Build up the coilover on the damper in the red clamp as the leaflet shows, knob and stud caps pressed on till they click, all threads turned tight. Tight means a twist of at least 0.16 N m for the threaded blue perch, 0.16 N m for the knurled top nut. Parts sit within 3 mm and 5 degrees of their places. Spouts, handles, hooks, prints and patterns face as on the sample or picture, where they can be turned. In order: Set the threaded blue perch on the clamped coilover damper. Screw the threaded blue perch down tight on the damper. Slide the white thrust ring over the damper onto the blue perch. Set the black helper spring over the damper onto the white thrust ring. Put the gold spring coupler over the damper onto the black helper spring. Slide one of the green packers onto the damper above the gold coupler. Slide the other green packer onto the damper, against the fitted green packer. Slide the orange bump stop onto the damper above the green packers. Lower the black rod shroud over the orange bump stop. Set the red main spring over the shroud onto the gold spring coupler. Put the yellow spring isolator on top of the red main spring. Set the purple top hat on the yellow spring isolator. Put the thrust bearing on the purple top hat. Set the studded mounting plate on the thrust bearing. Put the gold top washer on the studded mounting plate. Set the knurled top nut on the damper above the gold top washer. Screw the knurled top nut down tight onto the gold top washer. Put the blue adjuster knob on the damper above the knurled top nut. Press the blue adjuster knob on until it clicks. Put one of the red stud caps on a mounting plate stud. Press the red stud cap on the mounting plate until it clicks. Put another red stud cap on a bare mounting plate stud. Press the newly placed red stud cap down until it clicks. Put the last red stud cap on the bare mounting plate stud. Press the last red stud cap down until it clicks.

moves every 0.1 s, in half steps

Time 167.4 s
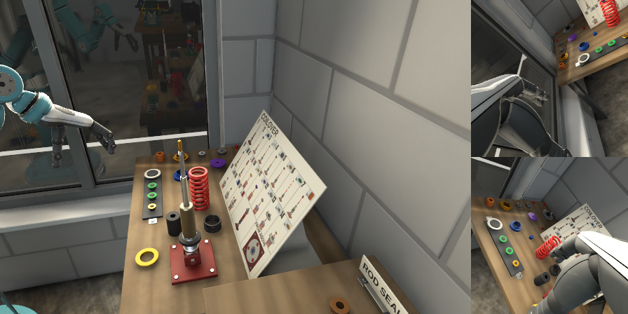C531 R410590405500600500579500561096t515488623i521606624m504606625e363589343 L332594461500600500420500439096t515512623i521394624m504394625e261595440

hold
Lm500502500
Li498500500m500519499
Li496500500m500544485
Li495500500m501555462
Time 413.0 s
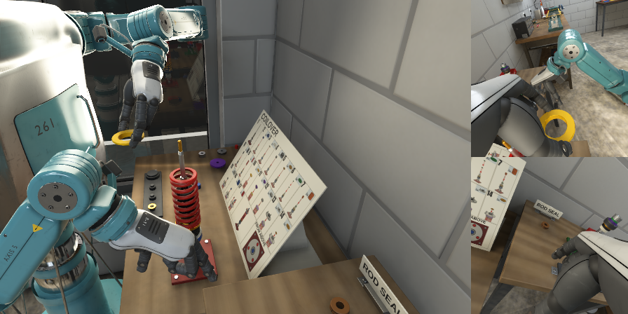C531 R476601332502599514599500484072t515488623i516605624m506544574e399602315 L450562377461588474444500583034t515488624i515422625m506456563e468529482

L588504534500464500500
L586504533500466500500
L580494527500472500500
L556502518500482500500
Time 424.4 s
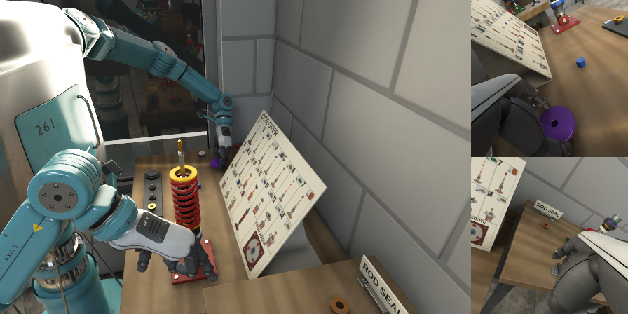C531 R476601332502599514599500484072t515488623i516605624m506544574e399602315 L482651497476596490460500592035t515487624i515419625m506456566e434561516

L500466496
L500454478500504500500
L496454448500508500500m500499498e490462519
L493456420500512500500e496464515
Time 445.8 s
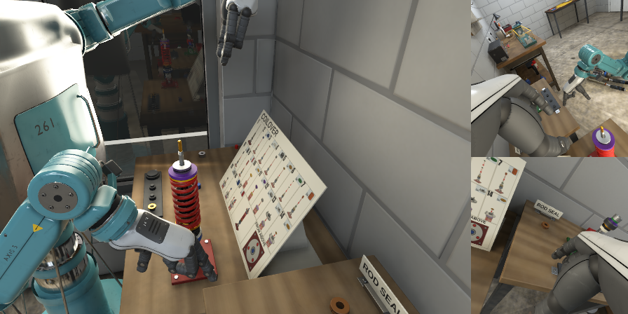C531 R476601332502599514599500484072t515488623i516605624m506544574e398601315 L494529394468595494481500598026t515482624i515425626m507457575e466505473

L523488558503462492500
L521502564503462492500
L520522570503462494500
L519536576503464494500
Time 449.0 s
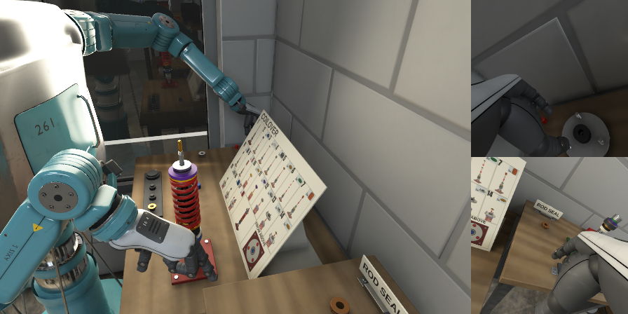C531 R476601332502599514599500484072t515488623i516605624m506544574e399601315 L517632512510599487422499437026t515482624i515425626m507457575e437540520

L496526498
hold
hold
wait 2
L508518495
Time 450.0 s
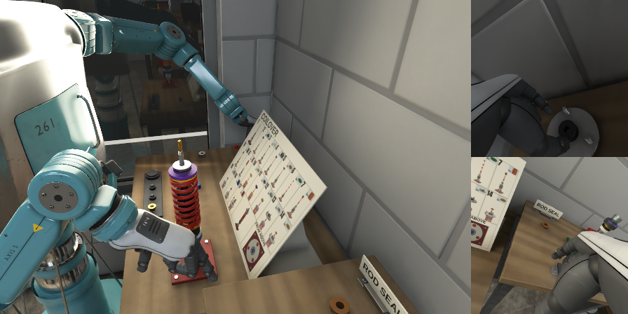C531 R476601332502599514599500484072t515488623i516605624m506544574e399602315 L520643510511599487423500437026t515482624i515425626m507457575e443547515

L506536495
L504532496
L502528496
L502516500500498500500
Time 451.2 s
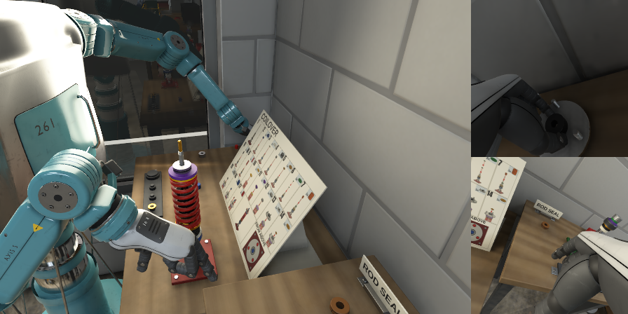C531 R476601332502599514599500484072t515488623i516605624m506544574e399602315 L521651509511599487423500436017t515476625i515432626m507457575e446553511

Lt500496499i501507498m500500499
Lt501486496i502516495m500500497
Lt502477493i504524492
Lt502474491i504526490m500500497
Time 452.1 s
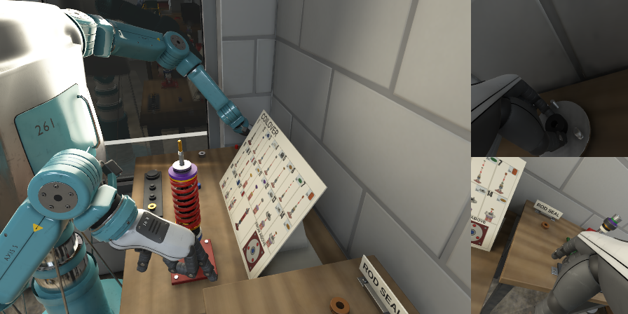C531 R476601332502599514599500484072t515488623i516605624m506544574e399602315 L521651509511599487423500436014t515474624i515434625m507456567e446553510

Lm500500497
L500488500
L500466500m500500497
L500440496500502500500
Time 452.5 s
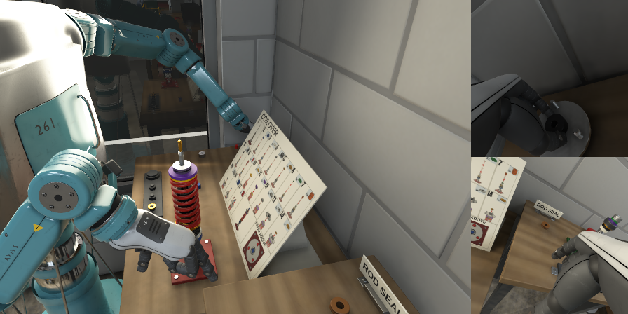C531 R476601332502599514599500484072t515488623i516605624m506544574e399602315 L521646509511599487423500436014t515474624i515434625m507456564e445551512

L496422486500504500500e481448530
L493408477500506500500m500499499e476442533
L491398471498508500500e468446534
L488394467498508500500e463452532
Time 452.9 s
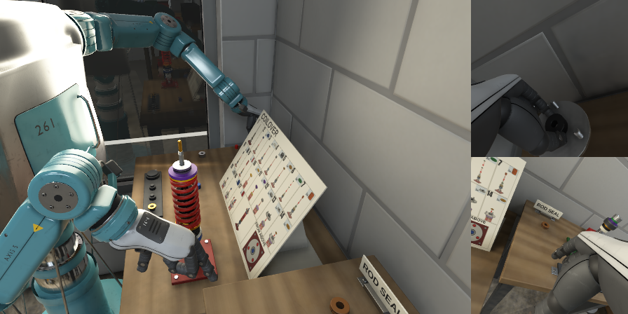C531 R476601332502599514599500484072t515488623i516605624m506544574e399601315 L519630505511598486421500439014t515474624i515434625m507456563e439540519

L488392467500508500500
L488394467500510502500
L490392467500510502500
L490392467500510500500
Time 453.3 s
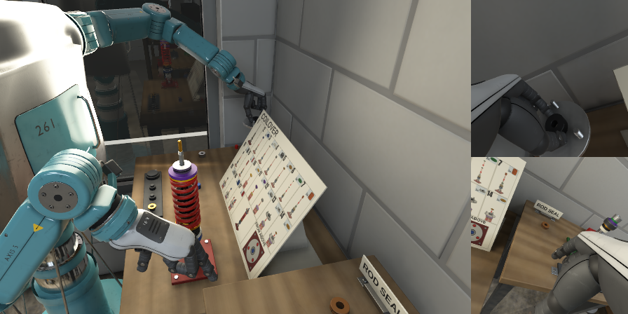C531 R476601332502599514599500484072t515488623i516605624m506544574e399602315 L517604497510599486416500445014t515474624i515434625m507456563e432532524

L488392465498508500500
L488394461498508500500
L485398455500508500500e494472503
L482404446
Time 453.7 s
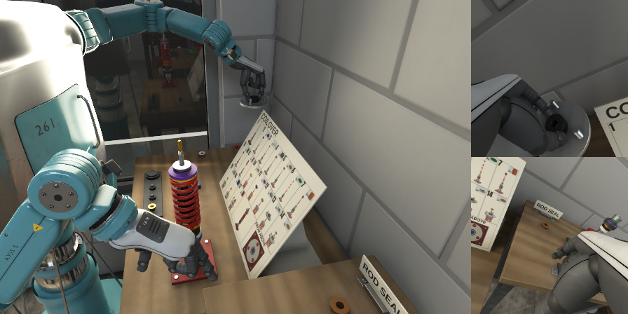C531 R476601332502599514599500484072t515488623i516605624m506544574e399602315 L514585490509598485414500449014t515474624i515434625m507456563e428528526

L477410436500504502500
L474420428500504502500
L471430419
L466442411
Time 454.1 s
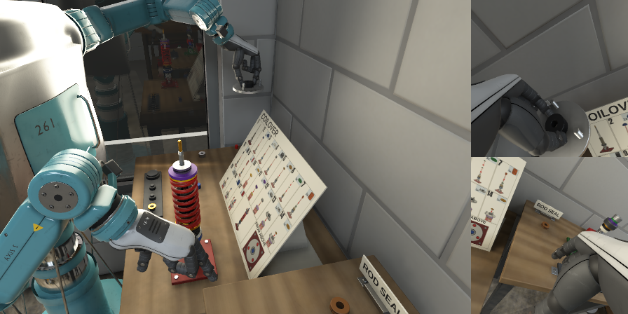C531 R476601333502599514599500484072t515488623i516605624m506544574e399601315 L508568475509599485413500451014t515474624i515434625m507456563e431522524

L463454404500498500500e545460467
L461466400500496500500e552456458
L460476398498494500500e558456445
L460486396498494502500
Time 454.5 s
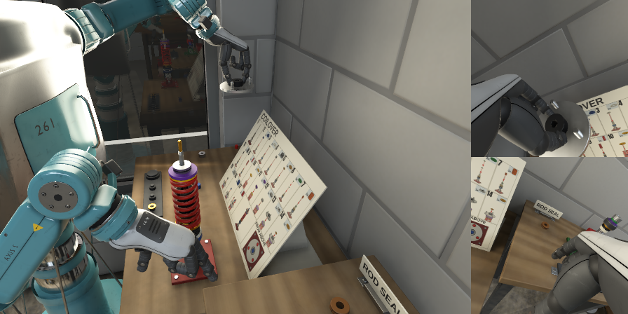C531 R476601332502599514599500484072t515488623i516605624m506544574e399601315 L500560454509598485414500449014t515474624i515434625m507456563e442514515

L458490396500494502500
L458494396500494500500
L458494396500494500500e560464403
L458496394498494500500e553464395
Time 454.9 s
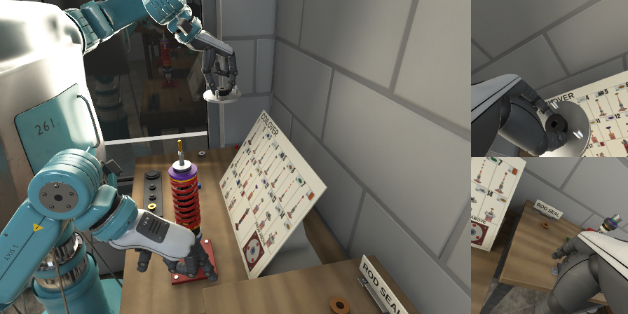C531 R476601332502599513599500484072t515488623i516605624m506544574e399601315 L490558430510599486417500445014t515474624i515434625m507456563e455506497

L458494394498492500500e546468390
L460494396e531462386
L458494396500494500500e517452379
L458494396500494500500e502450375
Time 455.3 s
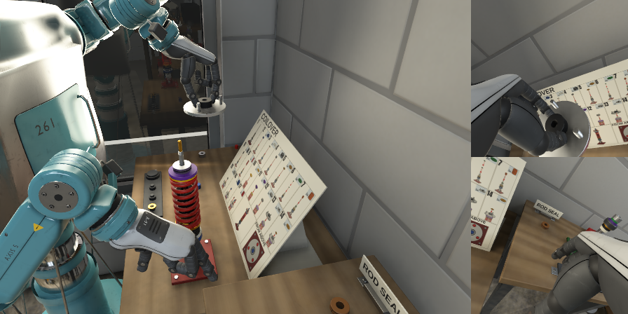C531 R476601332502599513599500484072t515488623i516605624m506544574e399601315 L481557407511598486420500441014t515474624i515434625m507456563e462498473

L458496394500496500500e492458378
L461500400e489476386
L463502408e491494400
L474510428e493506424
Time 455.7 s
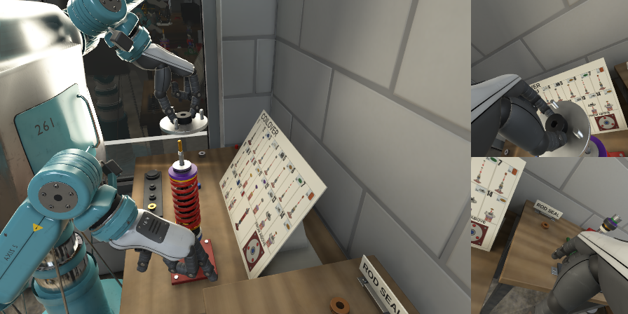C531 R476601332502599514599500484072t515488623i516605624m506544574e399601315 L474557389511599487420501439014t515474624i515434625m507456563e460492448

L485524459e499512456
L494524487
L498512498
hold
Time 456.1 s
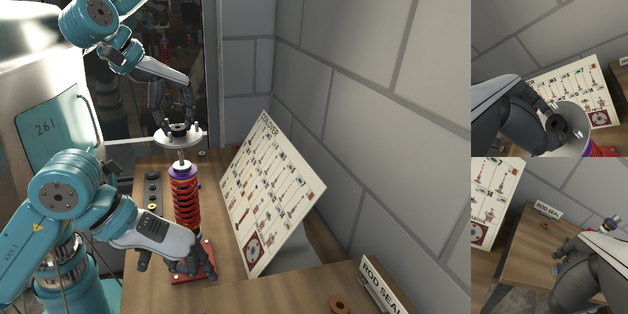C531 R476601333502599514599500484072t515488623i516605624m506544574e399601315 L471562384511598486420500440014t515474624i515434625m507456563e460494442

L500500500
hold
hold
L500500500500502500500
L502502500500504500500
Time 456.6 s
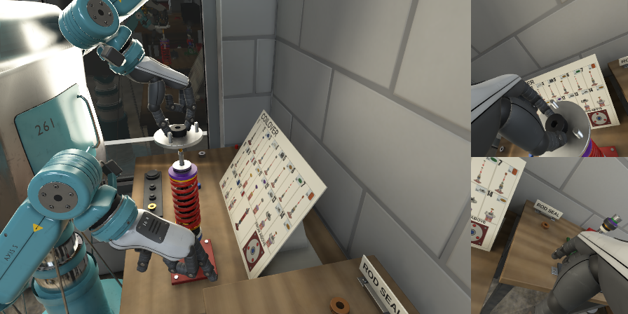C531 R476601332502599514599500484072t515488623i516605624m506544574e399601315 L471562384511598486420500440014t515474624i515434625m507456563e461494442

L502504502500506500500
L500504502500506500500
L500508500
L500514500500504500500
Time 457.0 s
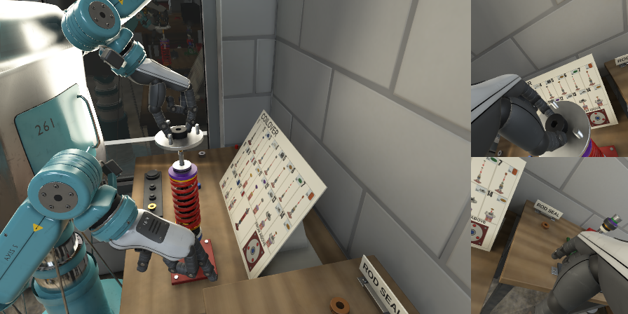C531 R476601332502599514599500484072t515488623i516605624m506544574e399601315 L472563384510598486418500443014t515474624i515434625m507456563e461495443

L500526500
L500534500
L500534500
L500528500
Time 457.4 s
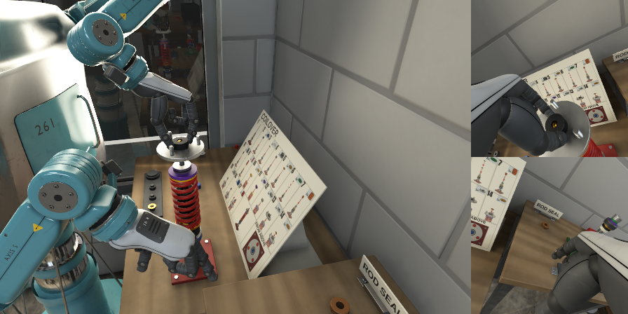C531 R476601332502599514599500484072t515488623i516605624m506544574e399601315 L472570384510598486417500444014t515474624i515434625m507456563e463498442

L498528500
L500534500
L500530500
L500522500t501480494i503519494e508522495
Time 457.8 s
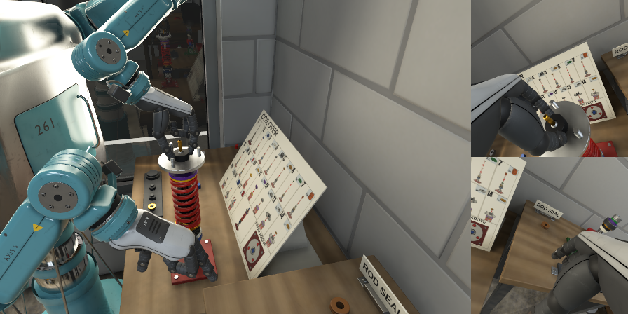C531 R476601332502599514599500484072t515488623i516605624m506544574e399601315 L472576384510598486417500444014t515474624i515434625m507456563e464502440

L500512500t500493499i501507499
Lt500501500i500499500
Lt500501500i500499500
Lt500501500i500499500
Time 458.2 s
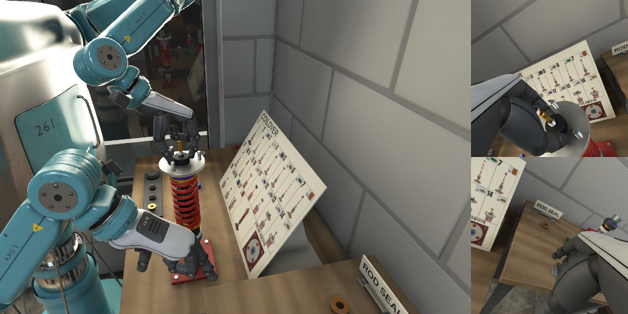C531 R476601332502599514599500484072t515488623i516605624m506544574e399602315 L472578384510598486417500444018t515476624i515432626m507456563e465504440

Lt500502500i500498500
Lt500505500i500495500m500500502
Lt500506500i500494500m500501506
Lt500503500i500496500m500502507
Lm499501507
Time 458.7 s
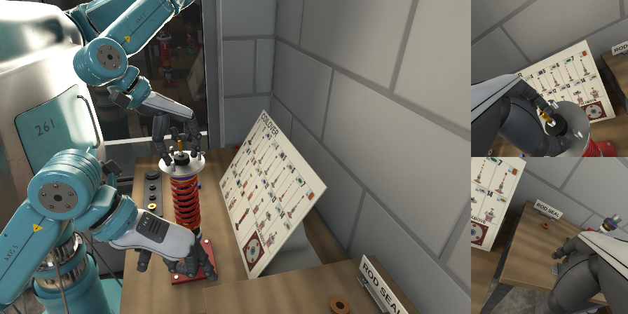C531 R476601332502599514599500484072t515488623i516605624m506544574e399602315 L472578384510598486417500444025t515481624i515426626m507457568e465504440

Lm499500505
Lm500499504
hold
hold
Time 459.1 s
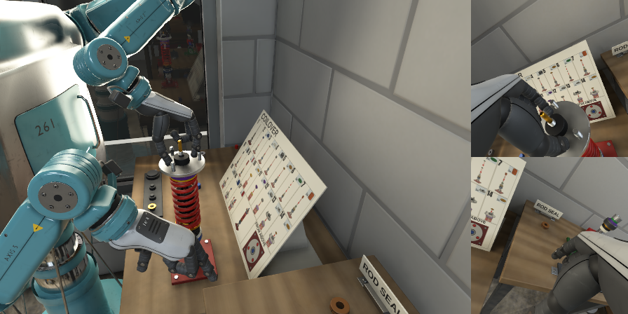C531 R476601332502599514599500484072t515488623i516605624m506544574e399602315 L472578384510598486417500444025t515481624i515426626m507457574e465504440

L498476504
L497450506t500499500
L501428506496510498500
L511420505494520497500
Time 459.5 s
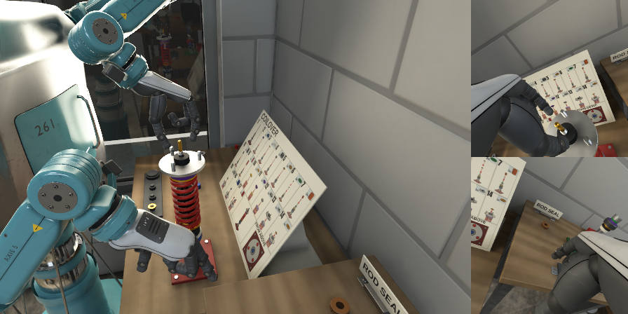C531 R476601332502599514599500484072t515488623i516605624m506544574e399602315 L472566385510598483414500448025t515480624i515426626m507456574e464499444

L520424502492528497500
L528432497491534495500
L530436497489538495500e494484569
L526442499490538497500e492488569
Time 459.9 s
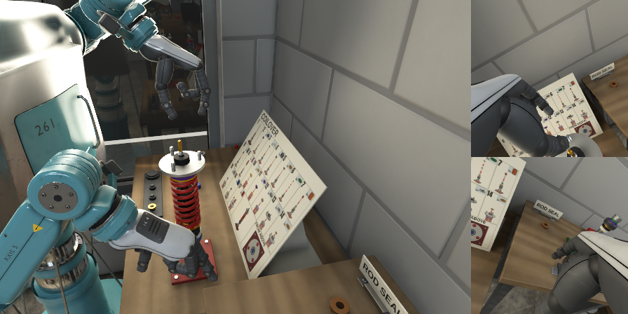C531 R476601332502599514599500484072t515488623i516605624m506544574e399602315 L477552384508596475404500471024t515480624i515426626m507456574e462494458

L519452506490538497500
L509462511490538497500
L502474518490538499500
L495484525490538501500
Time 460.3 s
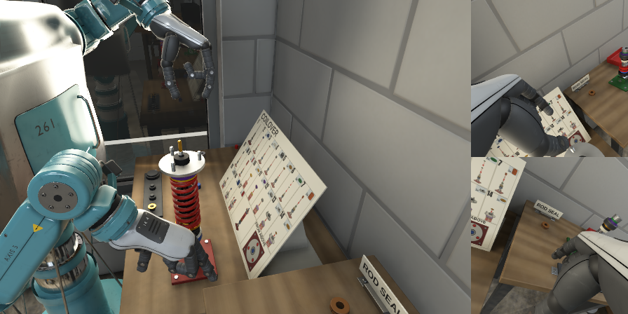C531 R476601332502599514599500484072t515488623i516605624m506544574e399602315 L478545386500594467400500499024t515480624i515426626m507456574e461496473

L486496534490538501500
L478506539492538501500
L472512541492538501500
L471516544492538503500e473542580
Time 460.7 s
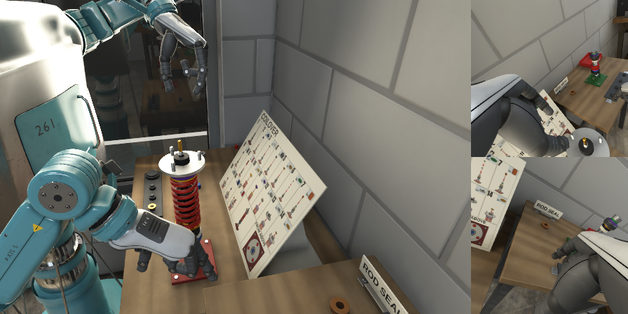C531 R476601332502599514599500485072t515488623i516605624m506544574e399602315 L473546394490592462404500526024t515480624i515426626m507456574e458504491

L469518546494538503500e467540578
L469518544494538503500e464540571
L469518544494538503500
L471522544494540505500
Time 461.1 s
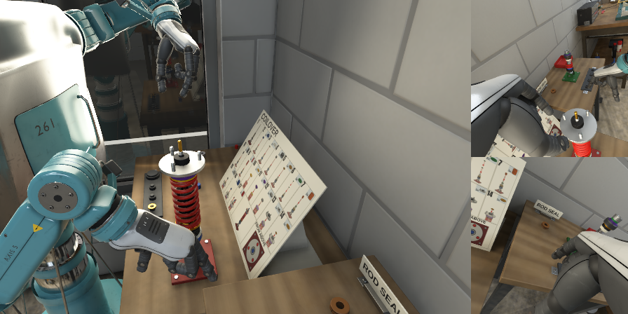C531 R476601332502599514599500485072t515488623i516605624m506544574e399602315 L466549404478590463415500552024t515480624i515426626m507456574e451512506

L469532546494540505500
L469542546494540505500
L469558546496540504500
L467574546498538504500
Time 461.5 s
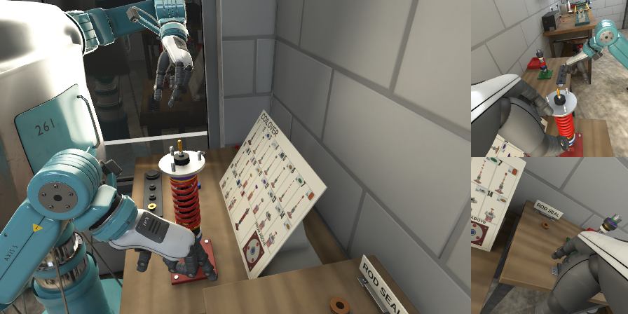C531 R476601332502599514599500485072t515488623i516605624m506544574e399602315 L459560414465588468433500574024t515480624i515426626m507456574e442523517

L469590544498534502500
L472598541498532502500
L476604537500526500500e476534515
L480606532500522500500
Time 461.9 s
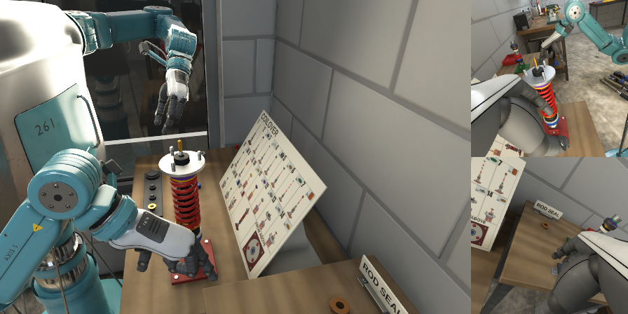C531 R476601332502599514599500484072t515488623i516605624m506544574e399601315 L453581422458587475450500586024t515480624i515426626m507456574e435533522

L481608528502518500500
L481610526502514498500
L483610524502514498500
L485608524500514498500
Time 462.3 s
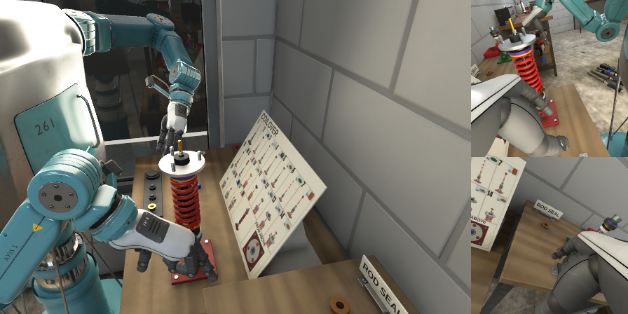C531 R476601332502599514599500484072t515488623i516605624m506544574e399601315 L449604428455587480460500591024t515480624i515426626m507456574e434540522

L485608524500514498500e507532491
L483608524502514498500
L485604524502512498500
L484598522502512498500
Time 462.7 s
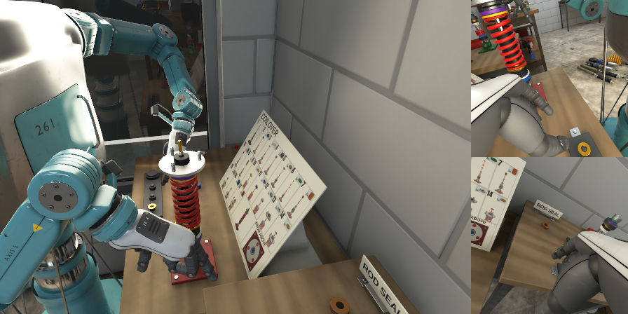C531 R476601332502599514599500484072t515488623i516605624m506544574e399602315 L446626433454588485468500595024t515480624i515426626m507456574e435548520

L488578517500510498500
L493552513500506500500
L497526506
hold
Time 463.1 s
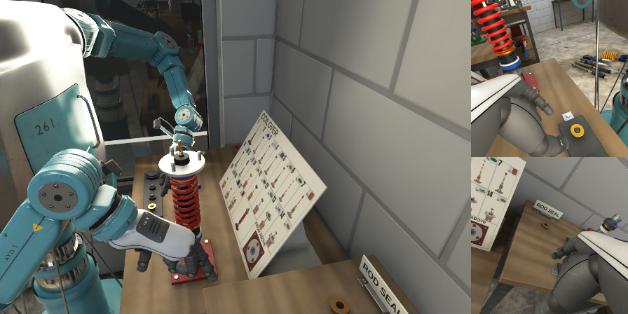C531 R476601332502599514599500484072t515488623i516605624m506544574e399602315 L444636435454588486472500596024t515480624i515426626m507456574e435554518

hold
hold
L489514493
L476530487
L470538483
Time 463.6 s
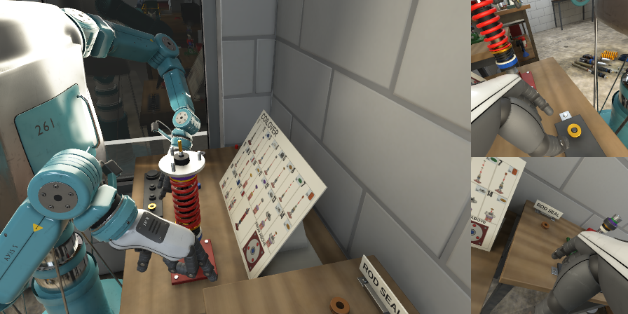C531 R476601332502599514599500484072t515488623i516605624m506544574e399602315 L442639434454588486472500596024t515480624i515426626m507456574e436556517

L472538485
L479536490e509516487
L483532494e507514487
L487528495
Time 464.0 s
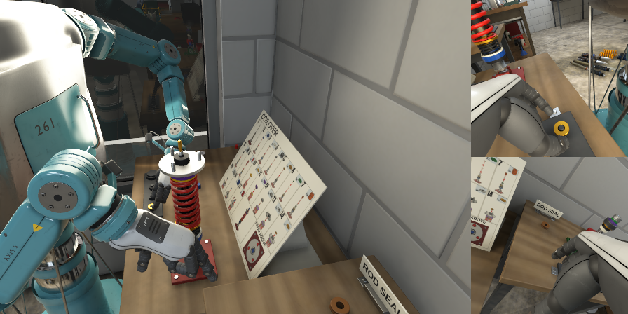C531 R476601332502599514599500484072t515488623i516605624m506544574e399601315 L437647432454588486472500596024t515480624i515426626m507456574e437560514

L488526497
L494516499
hold
hold
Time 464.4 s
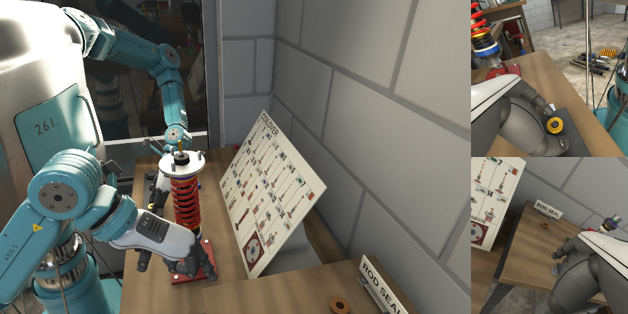C531 R476601332502599514599500484072t515488623i516605624m506544574e398601315 L435650431454588486472500596024t515480624i515426626m507456574e437562513

Lt500497500i500504500
Lt500495500i500506500
Lt500495500i500507500
Lt500495500i500507500
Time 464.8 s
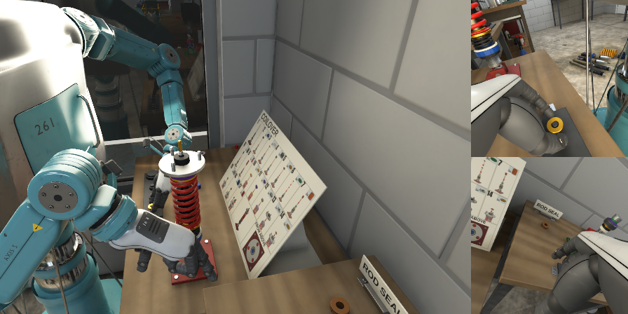C531 R476601332502599514599500484072t515488623i516605624m506544574e398601315 L435650431454588486472500596018t515476624i515431626m507456574e437562513

Lt500496500i501507500
Lt500496500i501507500
Lt500496500i501507500
Lt500497499i500505498
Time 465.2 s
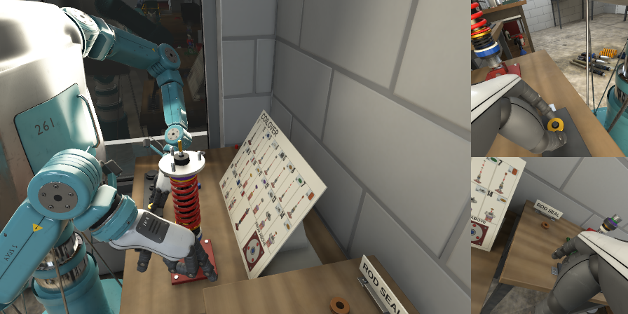C531 R476601332502599514599500484072t515488623i516605624m506544574e398601315 L435650431454588486472500596012t515473625i515437627m507456574e437562513

Lt501492498i501509497m500500498
Lt501487496i502513495m500500497
hold
Lt501486497i502514496m500500497
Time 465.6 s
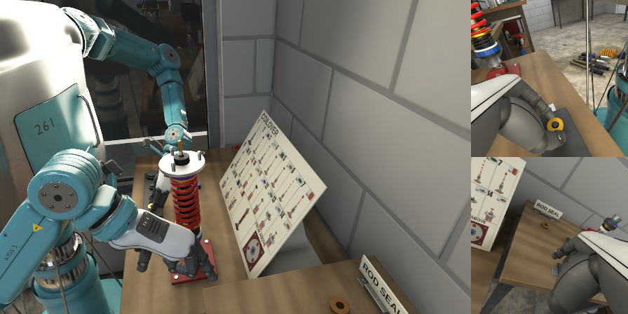C531 R476601332502599514599500484072t515488623i516605624m506544574e398601315 L435650431454588486472500596010t515472624i515438625m507456572e437562513

Lm500500497
Lm500500497
hold
Lm500500497
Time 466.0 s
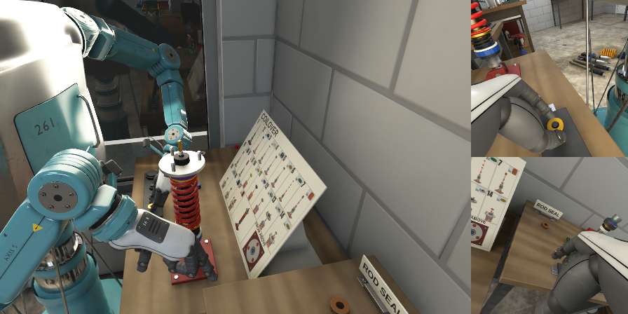C531 R476601332502599514599500484072t515488623i516605624m506544574e398601315 L435650431454588486472500596010t515472625i515438626m507456568e437562513

L500488500
L500468500
L504444496m500500497
L511424489
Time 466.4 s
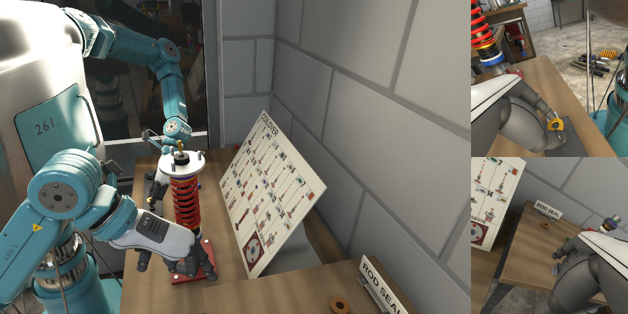C531 R476601332502599514599500484072t515488623i516605624m506544574e398601315 L436642431454588486472500596010t515472625i515438626m507456565e437558515

L514410482500502500500
L518400478m499499498e511452511
L519396476e511452509
L519394476e509456507
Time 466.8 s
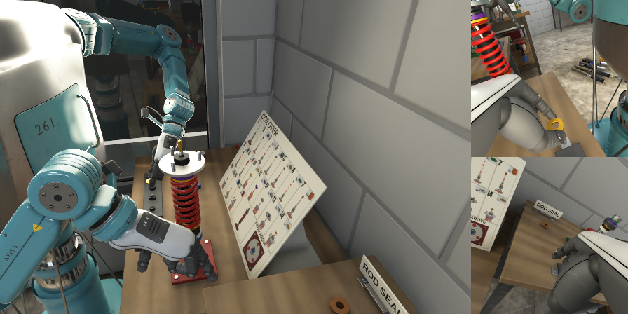C531 R476601332502599514599500484072t515488623i516605624m506544574e399601315 L440620426454588487473500596011t515472625i515438626m506455562e439549518

L517394476e509460505
L517394476e510462501
L519396476e512462499
L521396475e515462494
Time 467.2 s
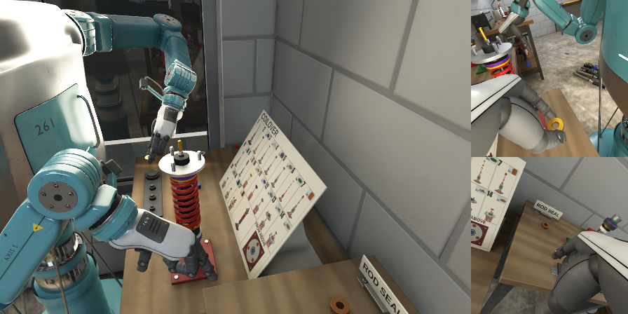C531 R476601332502599514599500484072t515488623i516605624m506544574e399601315 L444598421454588487473500596011t515472625i515438626m506455562e441540518

L523398471500496500500e521462488
L528402465500492500500e526462483
L533410456500484500500e531462474
L540418447498478502500e535460470
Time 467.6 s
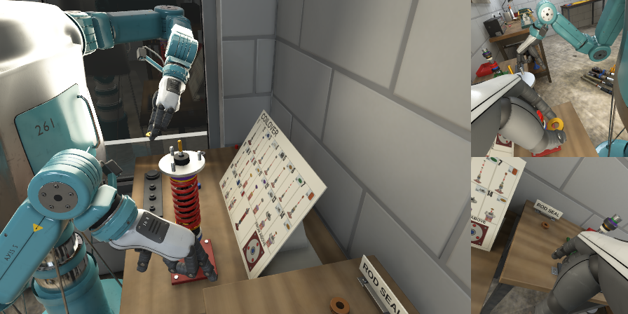C531 R476601332502599514599500484072t515488623i516605624m506544574e399602315 L450578413456588484465500594011t515472625i515438626m506455562e446532514

L545426439498472500500
L549432434500466500500
L554442429500468500500
L558454423498476500500
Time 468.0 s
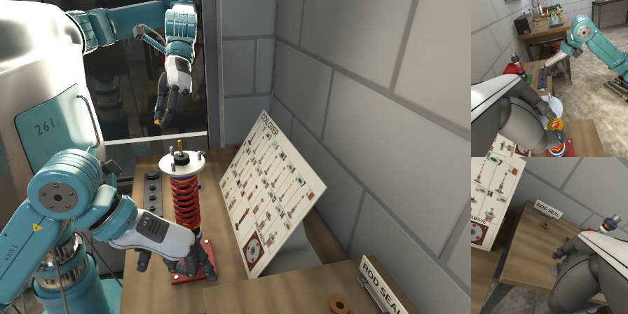C531 R476601332502599513599500484072t515488623i516605624m506544574e399602315 L461564398460588474445499584011t515472625i515438626m506455562e455523505

L560470423498488500500
L558488425500498500500
L544506443500504500500
L525524469e518508466
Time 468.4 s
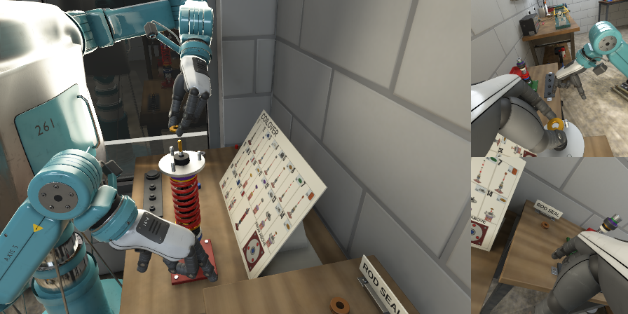C531 R476601332502599514599500484072t515488623i516605624m506544574e399602315 L472563384460588474444499583011t515472625i515438626m506455562e464521490

L509526491498502498500
L502516500
hold
hold
hold
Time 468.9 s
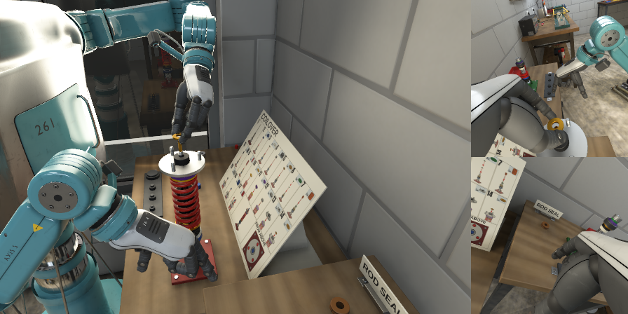C531 R476601332502599514599500484072t515488623i516605624m506544574e399601315 L472566384460588473445500583011t515472625i515438626m506455562e465522489

L500504498
L502512498
L502522498
L500528500
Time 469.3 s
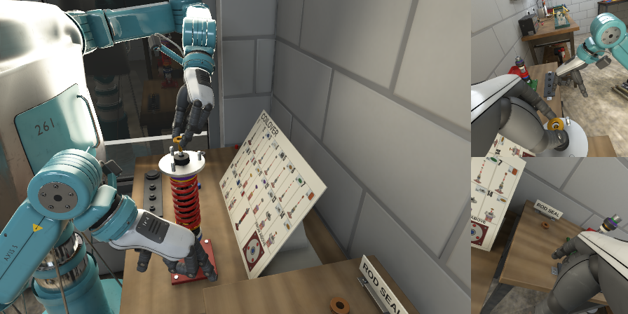C531 R476601332502599514599500484072t515488623i516605624m506544574e399601315 L472567383460588473445500583011t515472625i515438626m506455562e465523488

L498528500
L500524500
L500520500
L500516500t502490497i502510497
